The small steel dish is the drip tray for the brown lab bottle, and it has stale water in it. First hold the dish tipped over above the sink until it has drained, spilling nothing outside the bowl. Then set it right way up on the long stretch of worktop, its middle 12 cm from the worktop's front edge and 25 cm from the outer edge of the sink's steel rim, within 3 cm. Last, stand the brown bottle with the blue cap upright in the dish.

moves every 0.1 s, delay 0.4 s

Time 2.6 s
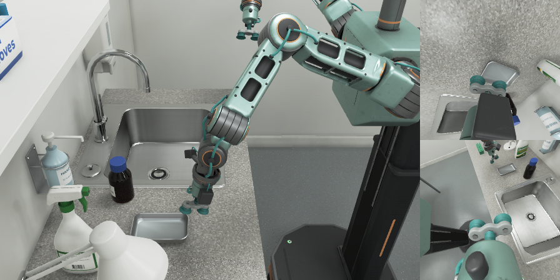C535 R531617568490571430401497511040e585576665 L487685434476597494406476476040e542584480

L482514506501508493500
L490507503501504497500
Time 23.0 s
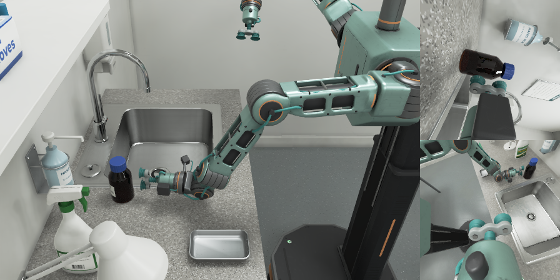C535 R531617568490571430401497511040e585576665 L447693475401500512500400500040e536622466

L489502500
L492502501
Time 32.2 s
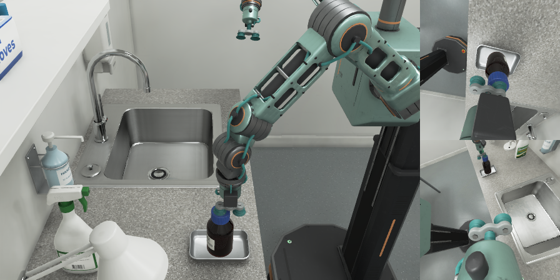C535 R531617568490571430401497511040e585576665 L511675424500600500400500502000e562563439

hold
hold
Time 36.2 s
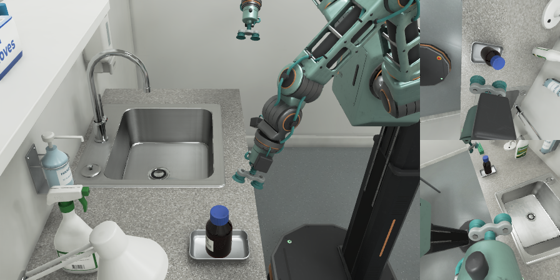C535 R531617568490571430401497511040e585576665 L522654429464592485407464505040e586542443

hold
hold
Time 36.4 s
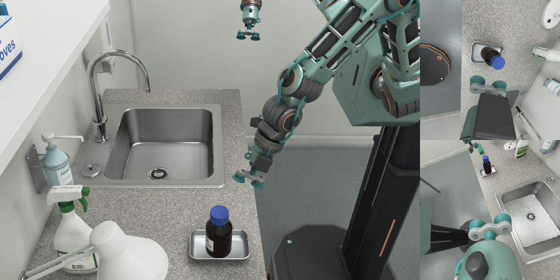C535 R531617568490571430401497511040e585576665 L522654429464592485407464505040e586542443

hold
hold
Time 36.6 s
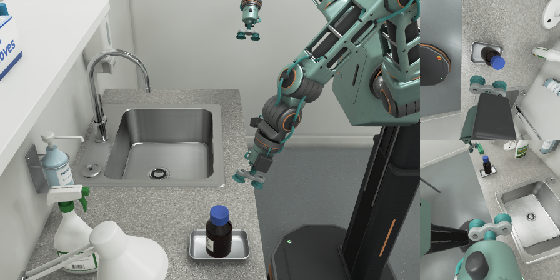C535 R531617568490571430401497511040e585576665 L522654429464592485407464505040e586542443

hold
hold
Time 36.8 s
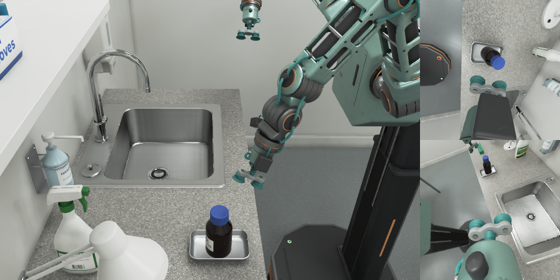C535 R531617568490571430401497511040e585576665 L522654429464592485407464505040e586542443

done
